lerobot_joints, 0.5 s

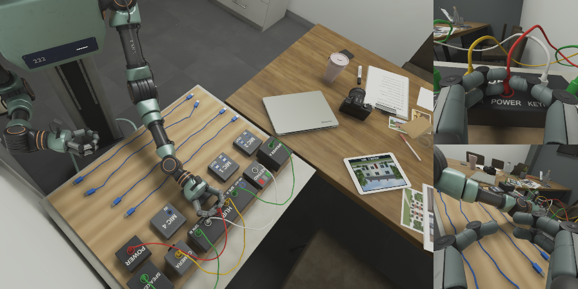R joints -17 -4 129 69 -75 6, 403 -16 186, 39 90 -16, 88 -33 33, 18, tips 0 -18 130, 12 17 130, -12 17 130. L joints 30 -7 47 67 23 23, 780 243 72, 95 29 -9, 30 -95 4, 4, tips 0 13 130, 12 -6 131, -12 -9 131. Torso joints 650. Base. Camera 1011 6 1006, -42 33 -84, 51 85 8
{"right_j1.pos": -17.0, "right_j2.pos": -4.1, "right_j3.pos": 128.8, "right_j4.pos": 68.9, "right_j5.pos": -74.6, "right_j6.pos": 5.9, "right_grip.pos": 14, "right_thumb_x.pos": 0.0, "right_thumb_y.pos": -18.1, "right_thumb_z.pos": 129.5, "right_index_x.pos": 11.5, "right_index_y.pos": 17.1, "right_index_z.pos": 130.4, "right_middle_x.pos": -11.5, "right_middle_y.pos": 17.0, "right_middle_z.pos": 130.3, "left_j1.pos": 30.1, "left_j2.pos": -6.6, "left_j3.pos": 47.3, "left_j4.pos": 66.8, "left_j5.pos": 22.7, "left_j6.pos": 22.9, "left_grip.pos": 3, "left_thumb_x.pos": 0.0, "left_thumb_y.pos": 13.0, "left_thumb_z.pos": 129.5, "left_index_x.pos": 11.5, "left_index_y.pos": -6.4, "left_index_z.pos": 130.6, "left_middle_x.pos": -11.5, "left_middle_y.pos": -9.2, "left_middle_z.pos": 130.8, "t1.pos": 650.4, "forward.pos": 0.0, "left.pos": 0.0, "turn_left.pos": 0.0}

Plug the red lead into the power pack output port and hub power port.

{"right_j1.pos": -17.1, "right_j2.pos": -4.2, "right_j3.pos": 128.9, "right_j4.pos": 68.9, "right_j5.pos": -74.6, "right_j6.pos": 5.8, "right_grip.pos": 14, "right_thumb_x.pos": 0.0, "right_thumb_y.pos": -18.4, "right_thumb_z.pos": 129.7, "right_index_x.pos": 11.5, "right_index_y.pos": 17.0, "right_index_z.pos": 130.4, "right_middle_x.pos": -11.5, "right_middle_y.pos": 17.7, "right_middle_z.pos": 130.5, "left_j1.pos": 28.9, "left_j2.pos": -6.8, "left_j3.pos": 49.0, "left_j4.pos": 66.6, "left_j5.pos": 22.7, "left_j6.pos": 22.8, "left_grip.pos": 16, "left_thumb_x.pos": 0.0, "left_thumb_y.pos": 19.3, "left_thumb_z.pos": 129.6, "left_index_x.pos": 11.5, "left_index_y.pos": -18.5, "left_index_z.pos": 130.6, "left_middle_x.pos": -11.5, "left_middle_y.pos": -20.0, "left_middle_z.pos": 130.8, "t1.pos": 650.6, "forward.pos": 0.0, "left.pos": 0.0, "turn_left.pos": 0.0}
